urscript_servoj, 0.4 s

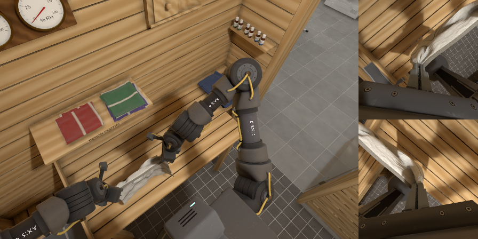R joints 134 28 -115 137 -52 11 -29, 406 -136 359, 17 20 -96, 75 -67 -1, 3. L joints 128 25 -109 130 -54 13 -37, 420 98 360, 13 -23 -96, -83 -56 2, 3. Torso joints 806. Base. Camera 122 47 1189, 39 -37 -85, -66 -75 2
servoj([2.3308, 0.4897, -1.9989, 2.3904, -0.9082, 0.1926, -0.4989]) # right
rq_move(249) # right
servoj([2.2377, 0.4319, -1.9069, 2.2767, -0.9456, 0.2340, -0.6464]) # left
rq_move(249) # left
set_torso([0.806])
set_base([0.000, 0.000, 0.0000])

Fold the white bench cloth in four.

servoj([2.2579, 0.4386, -2.0433, 2.4129, -0.8978, 0.0811, -0.4783]) # right
rq_move(252) # right
servoj([2.1706, 0.3853, -1.9529, 2.2982, -0.9427, 0.1268, -0.6308]) # left
rq_move(255) # left
set_base([0.000, 0.000, 0.0004])
